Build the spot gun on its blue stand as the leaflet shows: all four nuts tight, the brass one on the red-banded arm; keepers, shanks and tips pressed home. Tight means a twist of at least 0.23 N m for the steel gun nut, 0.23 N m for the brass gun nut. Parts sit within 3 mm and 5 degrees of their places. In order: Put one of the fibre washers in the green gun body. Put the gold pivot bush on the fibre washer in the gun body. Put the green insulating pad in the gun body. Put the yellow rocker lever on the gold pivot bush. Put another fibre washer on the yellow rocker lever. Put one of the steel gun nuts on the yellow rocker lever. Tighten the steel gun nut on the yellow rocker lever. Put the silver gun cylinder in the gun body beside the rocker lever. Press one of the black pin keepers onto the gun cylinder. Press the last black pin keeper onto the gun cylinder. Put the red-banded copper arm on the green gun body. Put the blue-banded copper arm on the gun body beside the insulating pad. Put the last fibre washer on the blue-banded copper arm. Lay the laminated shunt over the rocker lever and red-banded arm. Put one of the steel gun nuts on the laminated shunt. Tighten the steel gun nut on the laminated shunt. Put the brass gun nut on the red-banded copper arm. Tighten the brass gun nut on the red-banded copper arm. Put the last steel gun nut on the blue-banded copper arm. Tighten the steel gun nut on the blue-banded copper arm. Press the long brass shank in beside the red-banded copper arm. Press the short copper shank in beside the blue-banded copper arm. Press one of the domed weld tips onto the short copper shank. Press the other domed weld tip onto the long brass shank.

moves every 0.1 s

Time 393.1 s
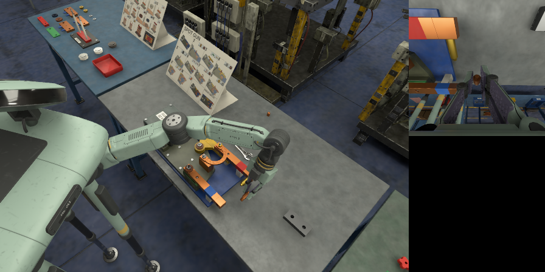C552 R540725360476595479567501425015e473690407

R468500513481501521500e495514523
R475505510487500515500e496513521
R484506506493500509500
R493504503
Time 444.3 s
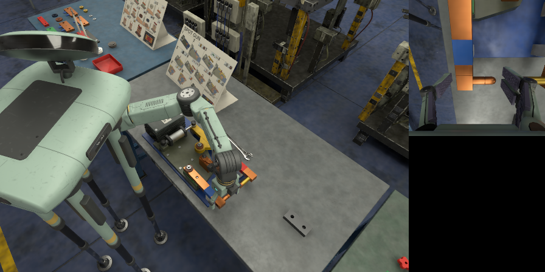C552 R516734359500600500576500565098e484690442

R500500500500500500462
hold
hold
hold
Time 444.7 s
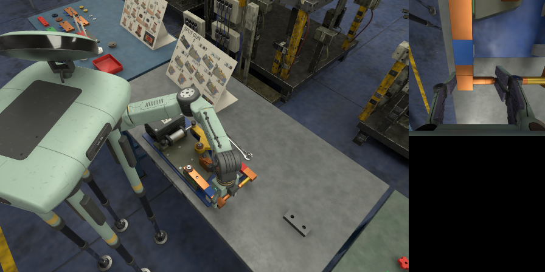C552 R516734358500600500576500565074e484690442

hold
hold
hold
hold
hold
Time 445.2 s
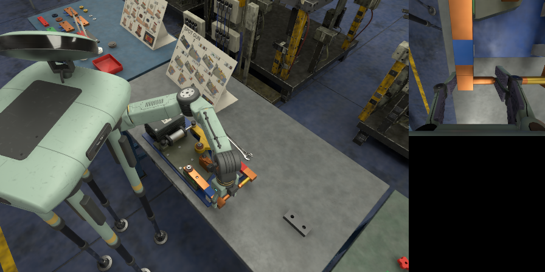C552 R516734358500600500576500565073e484690441

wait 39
R502500501
R503500502
R503500503
R504500503
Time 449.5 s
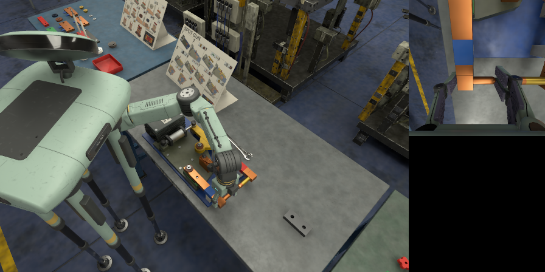C552 R516734359500600500575500566073e484690442

hold
hold
R502500501
R501500501
R501500500
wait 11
R500500500500500500500
hold
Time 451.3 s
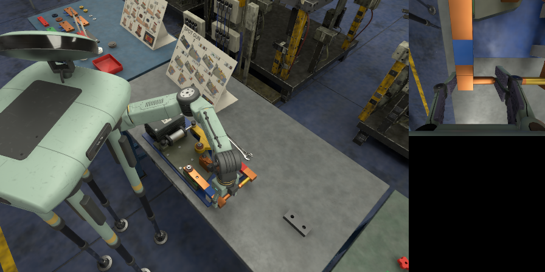C552 R516734359500600500575500566073e484690442

hold
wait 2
R500500500500501500514
R501500500
R501500499500501501500
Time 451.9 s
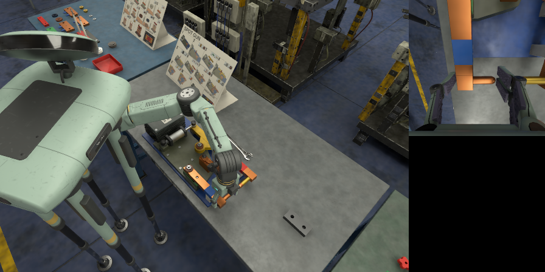C552 R517734359500600500576500565085e484690442

R500500499
hold
hold
hold
hold
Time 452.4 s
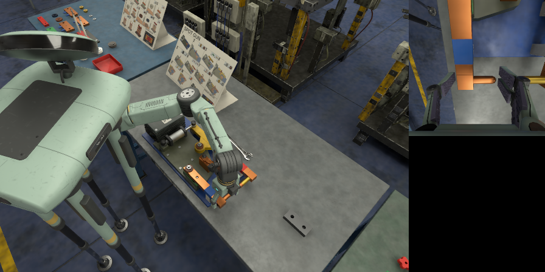C552 R517734359500600500576500565087e484690441

R500493500
R500481500
R500467500
R500456500e494477493
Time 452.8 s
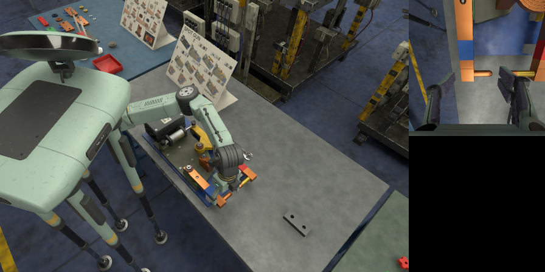C552 R517724359500600500576500565087e483687440

R500452500e493474490
R499455500e493476489
R500460500
R500469500
